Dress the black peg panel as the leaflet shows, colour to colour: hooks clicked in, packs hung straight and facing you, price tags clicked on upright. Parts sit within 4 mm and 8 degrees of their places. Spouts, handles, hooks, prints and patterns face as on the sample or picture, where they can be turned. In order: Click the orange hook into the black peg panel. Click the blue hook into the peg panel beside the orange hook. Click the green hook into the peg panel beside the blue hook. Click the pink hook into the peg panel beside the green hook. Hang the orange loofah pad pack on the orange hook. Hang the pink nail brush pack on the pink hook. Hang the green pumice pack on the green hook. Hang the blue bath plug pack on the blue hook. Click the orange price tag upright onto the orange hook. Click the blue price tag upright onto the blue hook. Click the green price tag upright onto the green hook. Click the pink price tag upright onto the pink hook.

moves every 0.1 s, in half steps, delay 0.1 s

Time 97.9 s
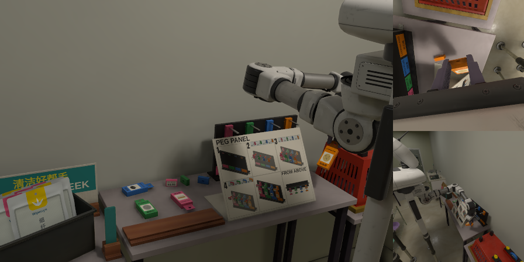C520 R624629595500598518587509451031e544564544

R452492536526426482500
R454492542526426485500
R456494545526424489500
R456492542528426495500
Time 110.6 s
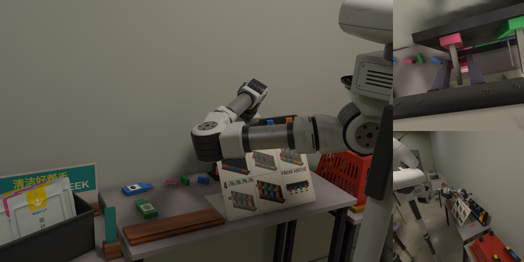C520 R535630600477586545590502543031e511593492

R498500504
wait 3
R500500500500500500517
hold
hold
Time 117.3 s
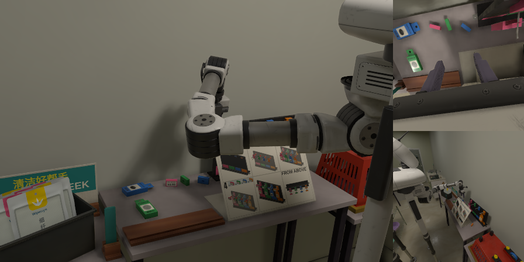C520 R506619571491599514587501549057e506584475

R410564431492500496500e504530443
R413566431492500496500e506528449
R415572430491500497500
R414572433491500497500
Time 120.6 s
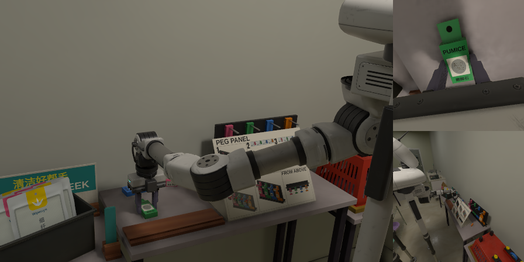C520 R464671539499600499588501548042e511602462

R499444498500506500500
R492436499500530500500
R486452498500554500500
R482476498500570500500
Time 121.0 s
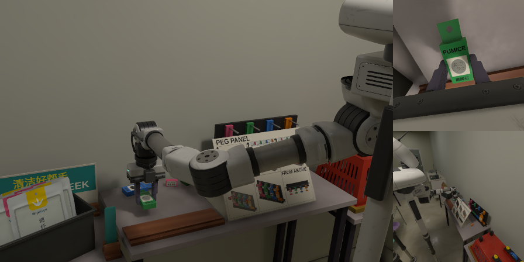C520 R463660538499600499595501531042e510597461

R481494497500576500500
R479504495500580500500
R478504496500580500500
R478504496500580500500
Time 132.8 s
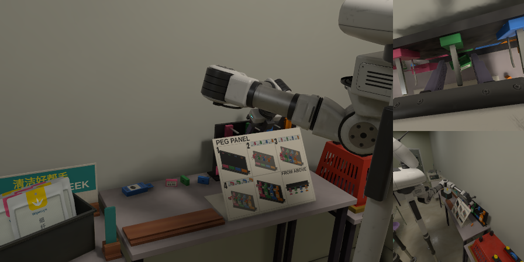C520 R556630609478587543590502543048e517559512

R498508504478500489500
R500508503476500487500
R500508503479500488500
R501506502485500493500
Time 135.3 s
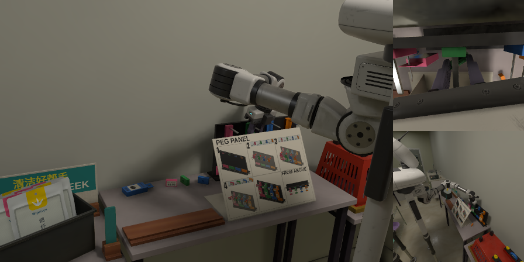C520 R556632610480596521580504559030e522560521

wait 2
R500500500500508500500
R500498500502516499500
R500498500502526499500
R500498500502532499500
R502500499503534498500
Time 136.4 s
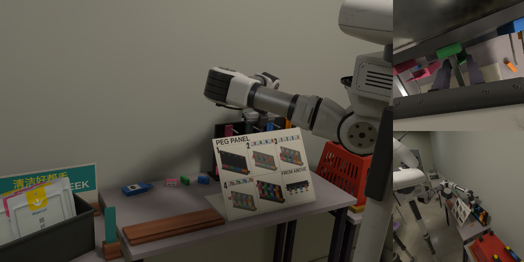C520 R556631610490595528596502528030e518561515

hold
hold
R500498500
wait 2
R500500500500506500500
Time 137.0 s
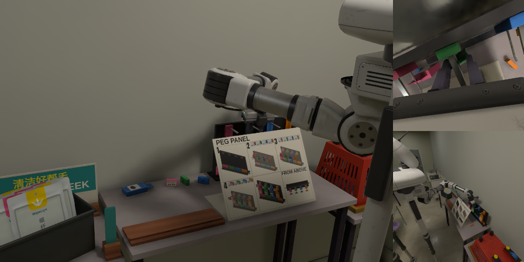C520 R556631610491595529597501526030e517562514

R502500499500514500500
R502500499499520498500
R502500499497524500500
R499500498498522501500
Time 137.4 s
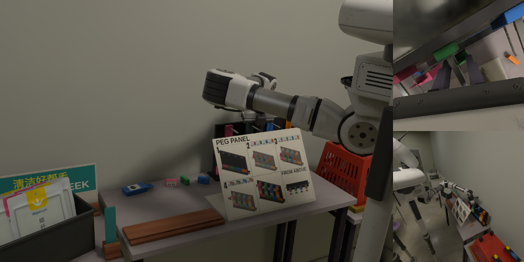C520 R556632610496596529599501511030e517562513

R500500497500516500500
R500500497500508500500
hold
hold
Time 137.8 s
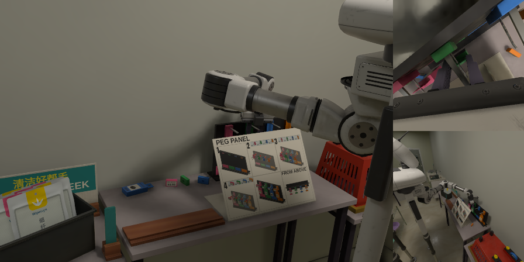C520 R556632609497596529600501506030e516563513

R500498500500500500518
hold
hold
hold
hold
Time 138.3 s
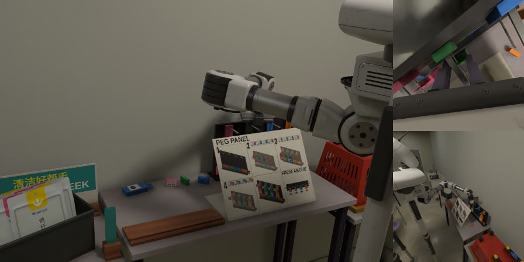C520 R556631609497596529600501506041e516563512

hold
R500496500
R502474496
R502446489500500500532
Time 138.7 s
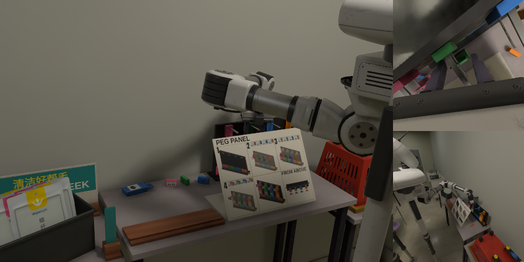C520 R556628609497596529600501506048e516562512

R496414476497504500500
R485398464496510501500
R457404449493520500500
R431430439488528501500
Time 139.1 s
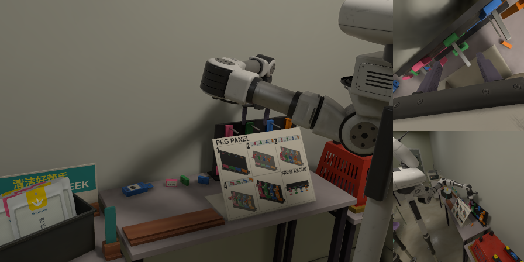C520 R553611602499596527600502499079e514553505

R403472438486532500500
R392512446484534501500
R386540455485534503500
R385554461486532505500
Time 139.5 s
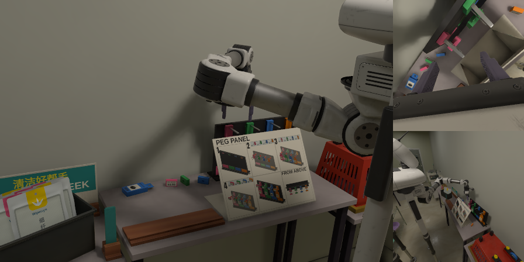C520 R529612590503599515596501473080e510555493

R386558462488530504500
R386560462486530505500
R386560462487530506500
R386560462489530508500
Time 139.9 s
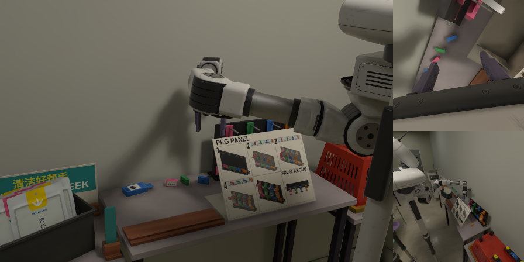C520 R509622583502600507590501456080e508561489

R387560464490532507500
R387562467490532507500
R386564470490530510500
R388566473490530510500
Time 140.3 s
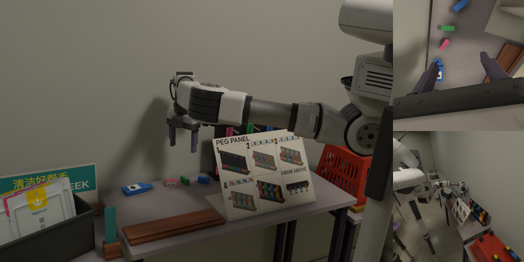C520 R483636575497600498577501436080e507567489

R387566478492532510500
R387568481492530510500
R391570483492530510500
R400568486492528510500
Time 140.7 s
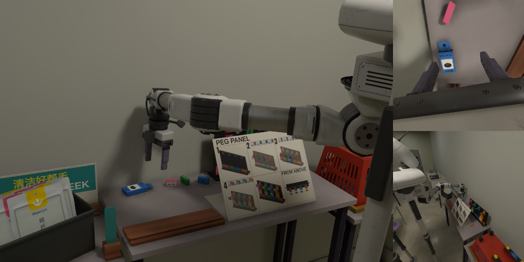C520 R460650571491599493561500421080e509575496

R431564492496520508500
R462556497497510507500
R486536500
hold
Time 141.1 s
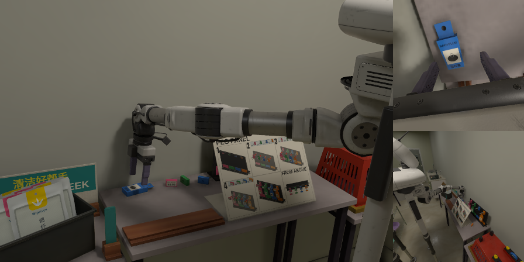C520 R453659570488599492556500417080e512582503

hold
hold
R497520500
R496542498
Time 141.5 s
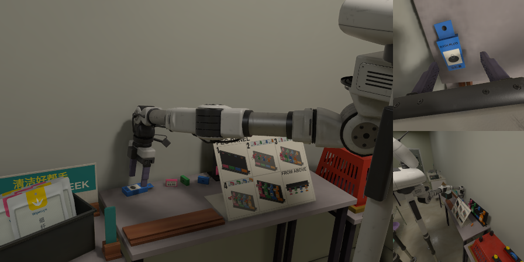C520 R453662570487599492556500417080e512583503

R495554496
R496546498
R497530500
hold
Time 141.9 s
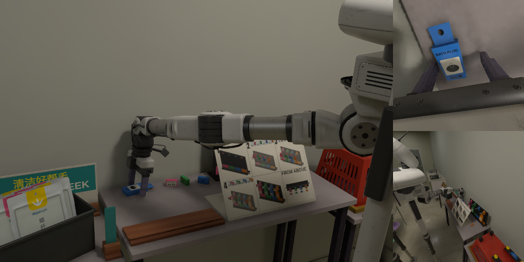C520 R452669570487599492556500417080e514588506

hold
R502500499500500500461
hold
R500500500
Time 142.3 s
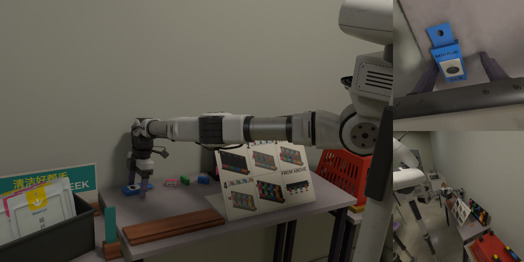C520 R452670569487599492556501417065e514589506

hold
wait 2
R500500500500500500497
hold
hold
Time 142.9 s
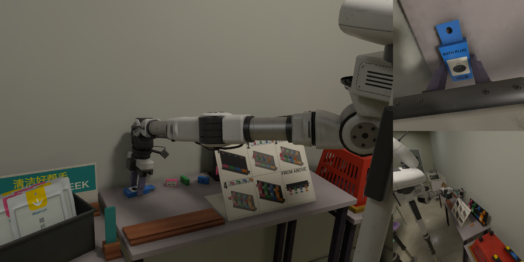C520 R452669570487599492556501417042e514589506

R500486493500510500500
R497474485500520500500
R486474480500540500500
R480486485502556499500
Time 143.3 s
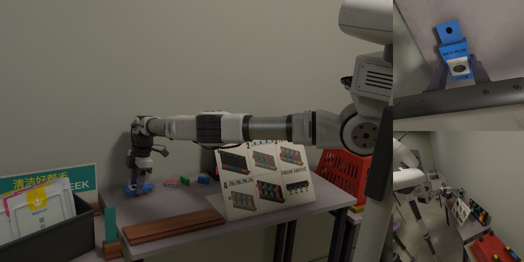C520 R451666567486599494544501410042e512586501

R476496487502566499500
R475500488502568499500
R475500488500568500500
R475502488500562500500
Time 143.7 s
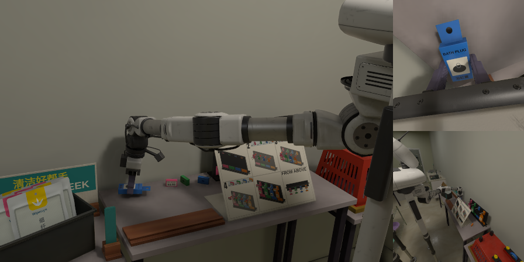C520 R446665565486599501498501400042e510586496

R483506493500548500500
R488512496500534500500
R493516500500518500500
R495520503
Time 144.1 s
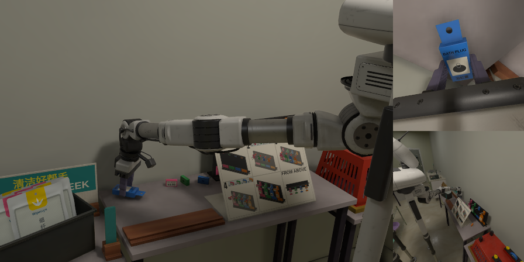C520 R443668564486599504472500404042e511588497

R500514503
hold
hold
hold
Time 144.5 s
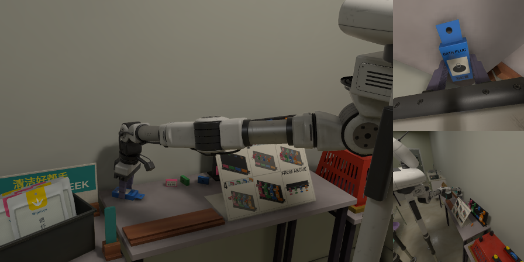C520 R443669564486599504472500404042e511589498

hold
R500500500500500500517
hold
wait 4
R502486499
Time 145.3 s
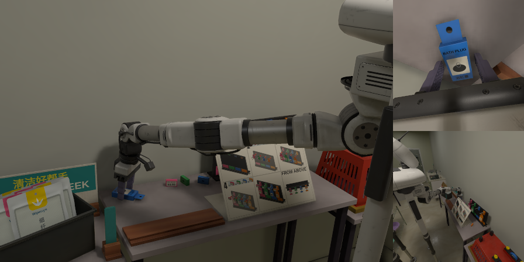C520 R443669564486599504472500404059e511589498

R506458498
R510442498502500510489
R517448496507500524500
R523462494510500535500
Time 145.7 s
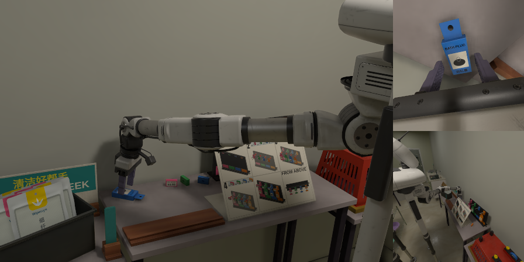C520 R445660563478597506472500404059e508582488

R527468493512500542500e486458410
R534474493516500555500
R542480490518502565500
R547484487521502568500
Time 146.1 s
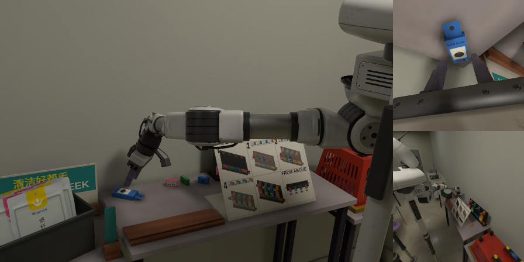C520 R451655561444582515472498404048e505573471

R544488489520502564500e502526457
R530510494516500545500
R516528499510500525500
R504524499
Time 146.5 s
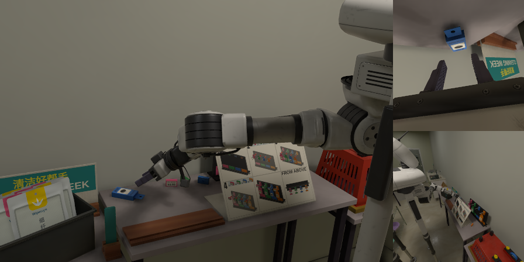C520 R457655559422559523472500404048e506580466

R500510500501500504500
hold
hold
R496522501
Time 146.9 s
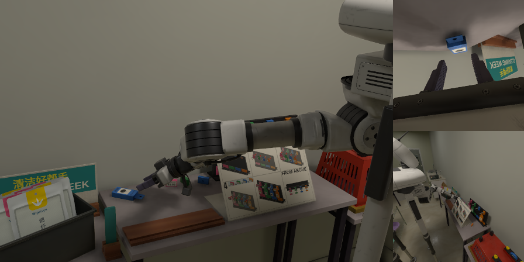C520 R457658559420556523472500404048e506581466

R492542503
R488554504499500498500
R488548504e503520518
R494532502
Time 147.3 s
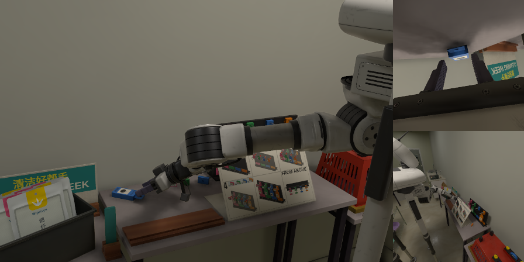C520 R455667560421557523472499404048e507587469

hold
R500500500
R500500500500500500480
R500500500
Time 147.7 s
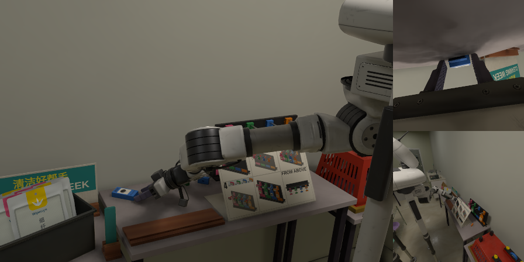C520 R455668560421556523472499404048e507587470

hold
hold
hold
hold
R500470500500500500496
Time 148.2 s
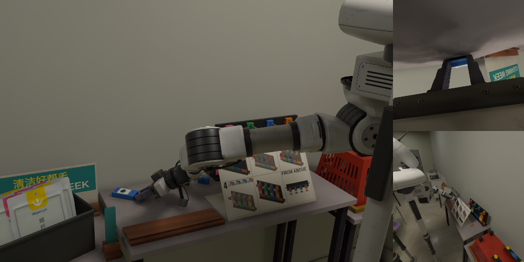C520 R455668560421557523472499404031e507587470

R500438503500496497500
R498400504500488493500
R499382508500476486500
R498370511501464480500
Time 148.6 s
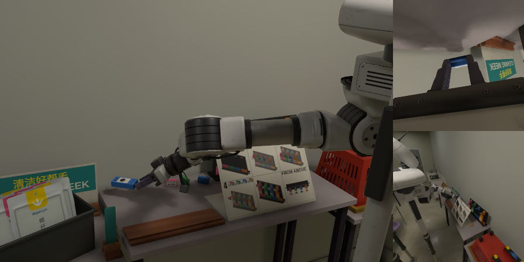C520 R455651561422560517479501402031e506576470

R501368516502456474500
R505368518502452472500
R512370521503450469500e508450560
R532376524506448467500e510460564
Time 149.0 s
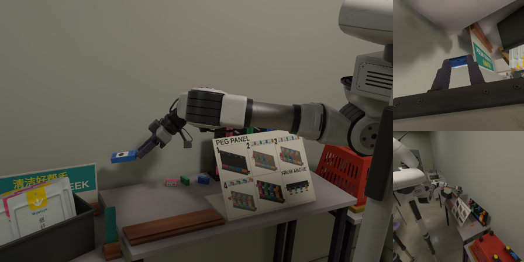C520 R457621565436577492517504402031e506563479

R552384529509444467500
R578398536512442468500
R601418540515442470500e521462566
R620442543518444470500e524454552
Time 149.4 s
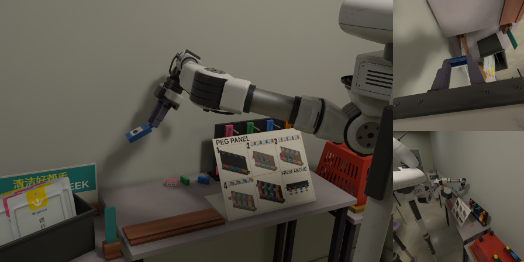C520 R475602572461590480555506417031e510555493

R630458543521446474500e522454538
R636474544520448476500e516472530
R637484543522450480500
R637494543523452481500
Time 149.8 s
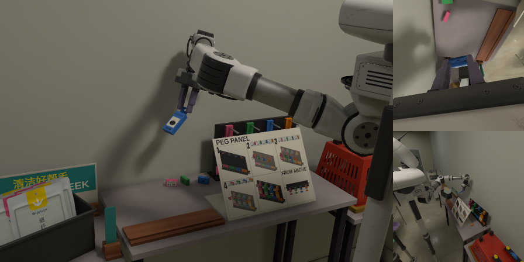C520 R502596581483597485581506442031e513549499

R639496542525452483500
R641500541523452484500
R639502539524452486500
R638508538526454489500
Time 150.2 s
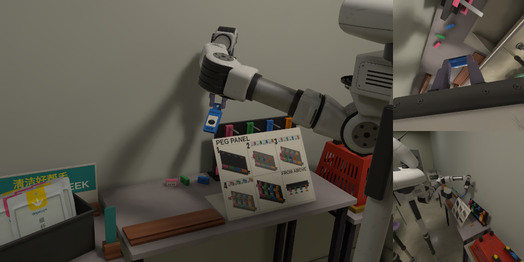C520 R527596588495600496595504469031e514551502

R636512534529454492500
R637520532530452494500
R635526530531452495500
R633534530530452498500
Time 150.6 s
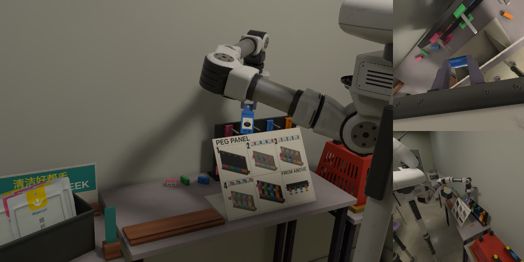C520 R558600596496598518600503506031e515551506

R627542531530452501500e525498551
R618556533528452502500e535506568
R603572533527456503500
R569586532521466505500
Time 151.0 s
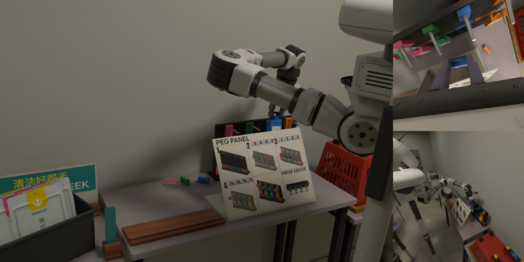C520 R578611602487594532594502534031e522551518

R534594532512480504500
R505582531506490501500
R492562527
R491532516
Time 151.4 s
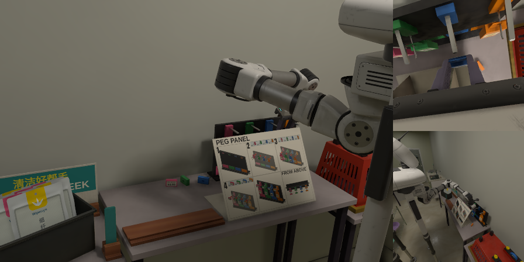C520 R581628609482591536590501543031e526559526

R497512507
R498500501
hold
hold
hold
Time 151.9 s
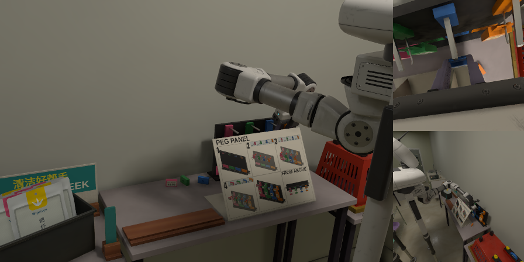C520 R581628609482591536590501543031e526560527

R496500508496500498500
R493502517495500496500
R490506524496500498500
R490506524500500500500
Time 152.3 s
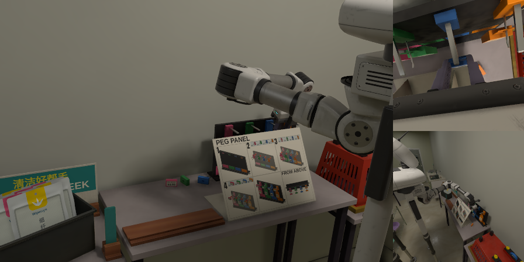C520 R580629612483593534590501543031e527561528

R488506525507500503500
R487502526513500505500
R487504524516500509500
R492504520516500509500
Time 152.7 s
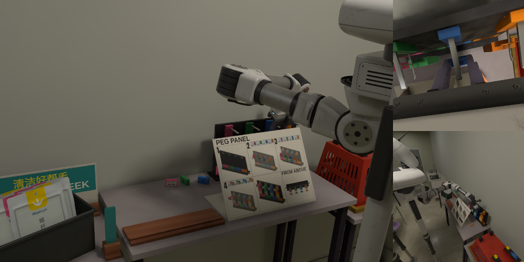C520 R577630617479589542590501543031e527562528

R496502512512500506500
hold
hold
hold
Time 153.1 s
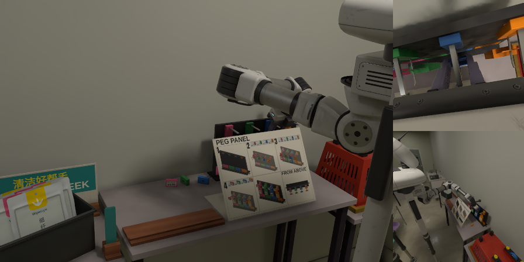C520 R577630618478586545590501543031e527562529

R500500500499500498516
hold
hold
hold
hold
